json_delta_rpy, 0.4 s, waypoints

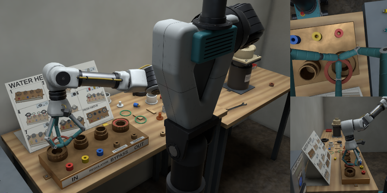R 418 205 86, -21 11 -97, 61 79 -4, 5, tips 0 -7 166, 8 3 167, -10 5 167. Base. Camera -439 560 787, 67 -58 -47, -65 -76 1

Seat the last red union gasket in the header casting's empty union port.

{"arm": {"position": {"x": 6.8, "y": 31.3, "z": -9.4}, "rotation": {"roll": -3.4, "pitch": 4.4, "yaw": -20.5}, "grip": 0.00, "thumb": {"thumb_x": 0.0, "thumb_y": 1.0, "thumb_z": -0.4}, "index": {"index_x": -5.1, "index_y": 1.0, "index_z": -2.3}, "middle": {"middle_x": 6.6, "middle_y": -3.7, "middle_z": -4.0}}, "base": {"forward": 0.0, "left": -0.2, "turn_left": 0.0}}
